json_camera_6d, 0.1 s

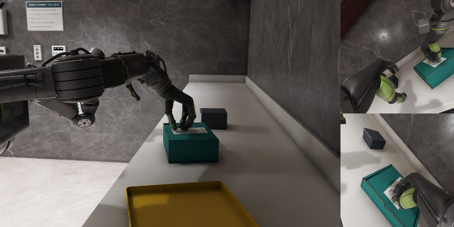R 25 37 1039, 2 96 27, 91 -13 40, 7, tips 15 36 124, 21 58 125, 4 58 125, -12 58 122, -28 60 109. L -81 -78 1189, 53 84 11, -85 51 16, 66, tips 15 -6 124, 24 -87 125, 6 -87 125, -10 -40 66, -21 -39 60. Base. Camera 319, 1 -98 -19
{"right": {"position": [0.025, 0.037, 1.039], "rotation": [-0.422, -0.237, 0.875, 0.906, -0.130, 0.402], "gripper": 0.007, "thumb": [0.015, 0.036, 0.124], "index": [0.021, 0.058, 0.125], "middle": [0.004, 0.058, 0.125], "ring": [-0.012, 0.058, 0.122], "little": [-0.028, 0.060, 0.109]}, "left": {"position": [-0.081, -0.078, 1.189], "rotation": [-0.083, 0.178, -0.981, -0.846, 0.507, 0.164], "gripper": 0.066, "thumb": [0.015, -0.006, 0.124], "index": [0.024, -0.087, 0.125], "middle": [0.006, -0.087, 0.125], "ring": [-0.010, -0.040, 0.066], "little": [-0.021, -0.039, 0.060]}, "base": [0.000, 0.000, 0.000]}

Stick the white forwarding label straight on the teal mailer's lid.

{"right": {"position": [0.024, 0.045, 1.040], "rotation": [-0.423, -0.239, 0.874, 0.906, -0.127, 0.403], "gripper": 0.008, "thumb": [0.015, 0.035, 0.124], "index": [0.021, 0.058, 0.125], "middle": [0.004, 0.058, 0.125], "ring": [-0.012, 0.058, 0.122], "little": [-0.028, 0.061, 0.109]}, "left": {"position": [-0.081, -0.078, 1.189], "rotation": [-0.083, 0.178, -0.981, -0.847, 0.506, 0.164], "gripper": 0.066, "thumb": [0.015, -0.006, 0.124], "index": [0.024, -0.088, 0.125], "middle": [0.006, -0.088, 0.125], "ring": [-0.010, -0.040, 0.066], "little": [-0.021, -0.039, 0.059]}, "base": [0.000, 0.000, 0.000]}
